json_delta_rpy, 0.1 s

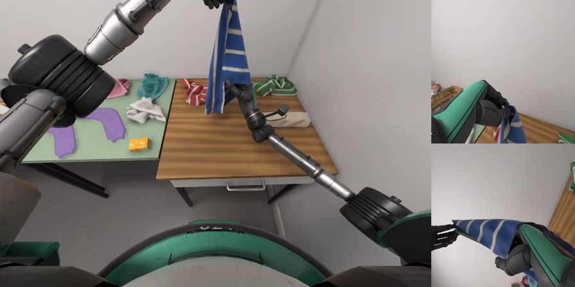R 571 -50 1061, 27 82 51, 95 -32 0, 17, tips 15 30 124, 21 63 125, 4 62 126, -13 63 122, -27 66 109. L 630 -23 1260, 60 -26 -76, -68 -67 -31, 0, tips 18 -41 124, 22 -54 127, 3 -50 125, -13 -47 121, -28 -49 110. Base. Head 0 52. Camera 104 0 1347, 57 0 -82, 0 -100 0

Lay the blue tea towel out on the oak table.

{"right": {"position": {"x": 1.4, "y": -0.2, "z": 0.4}, "grip": 0.10, "thumb": {"thumb_x": 0.1, "thumb_y": 2.1, "thumb_z": 0.0}, "index": {"index_x": 0.0, "index_y": -1.3, "index_z": 0.0}, "middle": {"middle_x": 0.0, "middle_y": -1.6, "middle_z": -0.4}, "ring": {"ring_x": 0.0, "ring_y": -1.7, "ring_z": -0.5}, "little": {"little_x": 0.0, "little_y": -1.4, "little_z": 0.0}}}
